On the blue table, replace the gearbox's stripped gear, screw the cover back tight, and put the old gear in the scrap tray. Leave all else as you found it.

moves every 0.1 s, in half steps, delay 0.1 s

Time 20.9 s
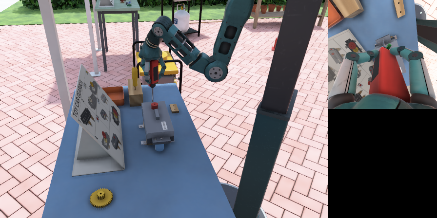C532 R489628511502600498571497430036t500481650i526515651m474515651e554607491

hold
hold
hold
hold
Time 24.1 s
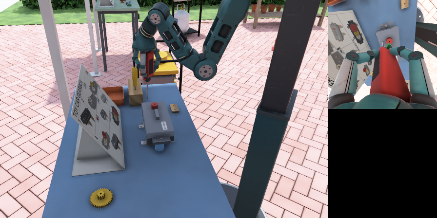C532 R484614498502600499582498442036t500481650i526515651m474515651e542604488

R512498393498464502500
R520498395498464502500
R524498397498464502500
R532500398498464502500
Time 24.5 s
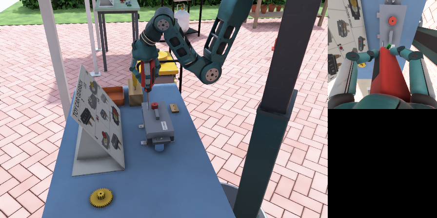C532 R487613471501600500595499470036t500481650i526515651m474515651e544604481

R540502400498464500500
R553512415500466500500
R560526431500470500500
R544542458498480500500
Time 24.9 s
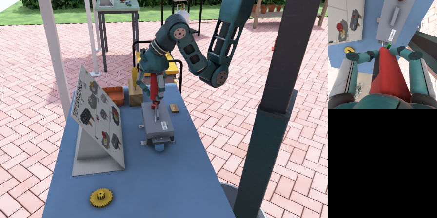C532 R496615450500600501600500496036t500481650i526515651m474515651e549605476

R521550485498492500500
R506536498498498500500
R500514500
R498502500
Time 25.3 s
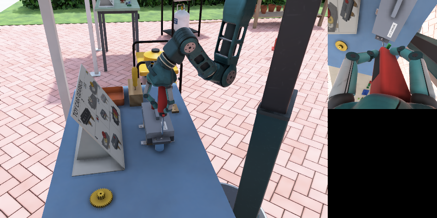C532 R501624447500600500600500503036t500481650i526515651m474515651e558607480

hold
hold
hold
hold
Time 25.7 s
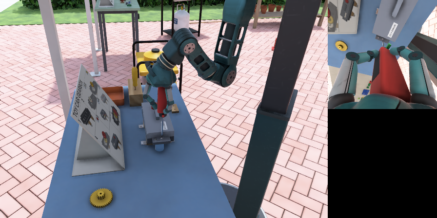C532 R501624447500600500600500503036t500481650i526515651m474515651e558607480

hold
hold
hold
R494510500500500496500
R490522499500500494500
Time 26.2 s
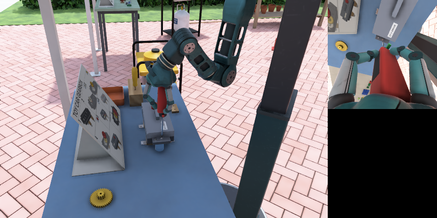C532 R501624447500600500600500503036t500481650i526515651m474515651e558607480

R492524500500500496500
R498520500
R500512500
hold
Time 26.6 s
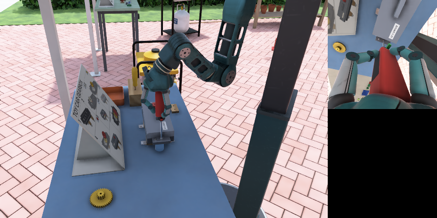C532 R499628446503600500600497503036t500481650i526515651m474515651e558607481

hold
hold
hold
hold
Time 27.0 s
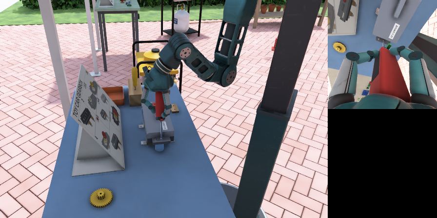C532 R499628446502600500600498503036t500481650i526515651m474515651e558607481

hold
hold
hold
hold
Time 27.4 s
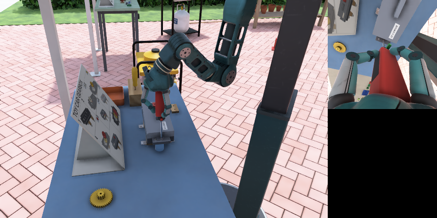C532 R499628446503600500600497503036t500481650i526515651m474515651e558607480

hold
hold
hold
hold
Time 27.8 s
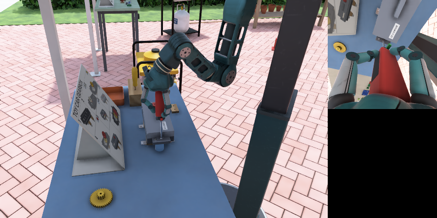C532 R499628446502600500600498503036t500481650i525515651m474515651e558607480

hold
hold
hold
R502514500
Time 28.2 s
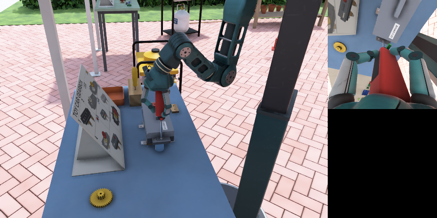C532 R499628446502600500600498503036t500481650i525515651m474515651e558607480

hold
R502514502
hold
R502514500
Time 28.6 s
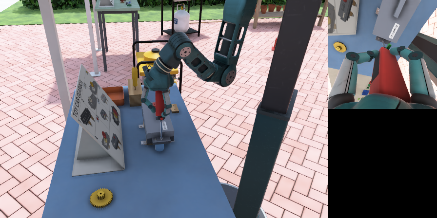C532 R499627446502600500600498503036t500481650i525515651m474515651e558607480

hold
R500514500
hold
R500512502
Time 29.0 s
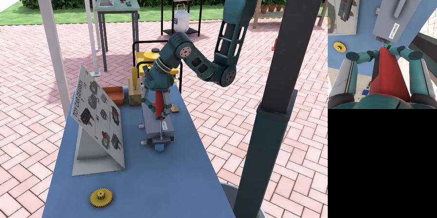C532 R499627446503600500600497503036t500481650i526515651m474515651e558607480

hold
R502510500
hold
R502510500
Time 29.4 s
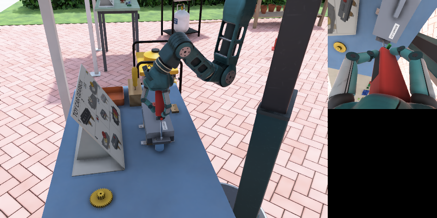C532 R499627447503600500600497503036t500481650i526515651m474515651e557607480

hold
hold
hold
hold
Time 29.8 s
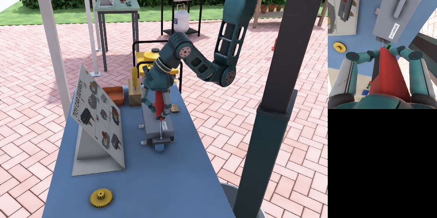C532 R499627446503600500600497503036t500481650i526515651m474515651e558607480

R502508500
hold
hold
hold
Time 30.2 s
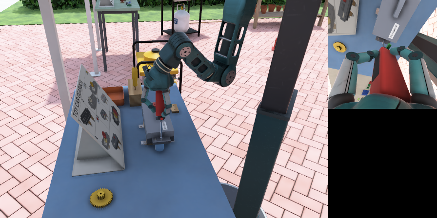C532 R499627446503600500600497503036t500481650i526515651m474515651e558607480

hold
hold
hold
hold
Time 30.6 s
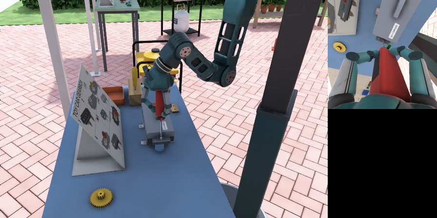C532 R499627446503600500600497503036t500481650i526515651m474515651e558607480

hold
hold
hold
hold
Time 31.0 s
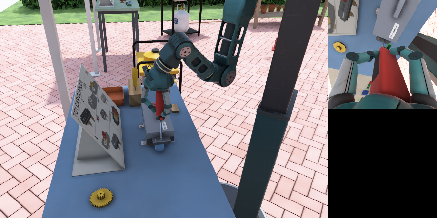C532 R499627446503600500600497503036t500481650i526515651m474515651e558607480

hold
R500504500
R500498500
R500494500
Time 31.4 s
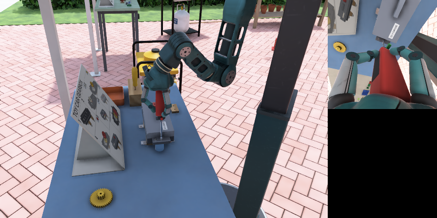C532 R499627446503600500600497503036t500481650i526515651m474515651e558607480

R500484502
R498462504500502500500
R489444509500506500500
R462442530500518500500
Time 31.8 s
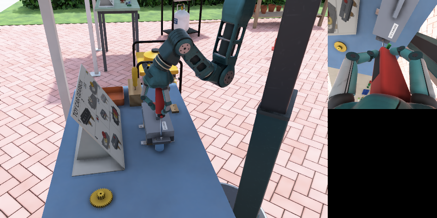C532 R499623447503600500600497502036t500481650i526515651m474515651e555607479

R437454550502530500500
R422476564502534500500
R420494571502534500500
R427500582502536500500
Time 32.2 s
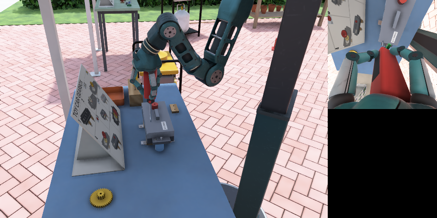C532 R487614456503600500599497483036t500481650i526515651m474515651e543603475

R439500589502536502500
R449500593502534502500
R454502598502534502500
R458502600502534502500
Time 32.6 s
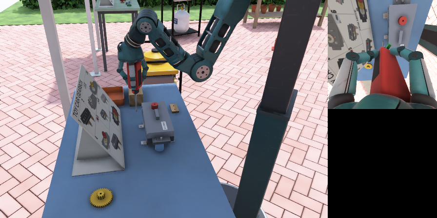C532 R473615475503600500591497458036t500481650i526515651m474515651e534601480

R462500602502534502500
R466500602502532502500
R468502602502532502500
R472502605502530502500
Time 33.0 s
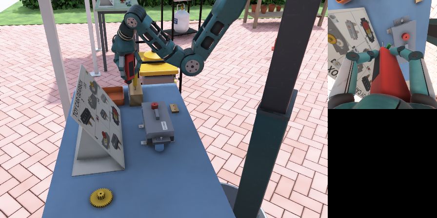C532 R464615498502600500577498436036t500481650i526515651m474515651e528598488

R472500605502528502500
R474500605502528502500
R478500605502528502500
R482500605502528502500
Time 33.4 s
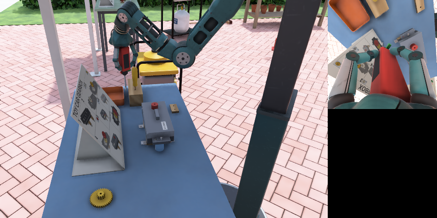C532 R459616518502600500563499422036t500481650i526515651m474515651e522594497

R486500607502526502500
R494500608502526502500
R502500608500526502500
R514500605500526500500
